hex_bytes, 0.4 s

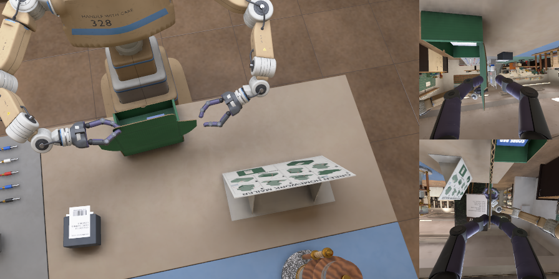R -306 1252 468, 94 24 25, -26 0 97, 0, tips 0 -8 147, 0 9 147. L -4 1355 550, -83 38 -40, 44 0 -90, 22, tips 0 20 146, 0 -19 147. Base. Camera 1545, 1 94 33, 100 -1 0

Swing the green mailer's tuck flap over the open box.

80888580088A8225CDFFF8008FF75080068F6F7800800800800800800D32800800800800800800800800800
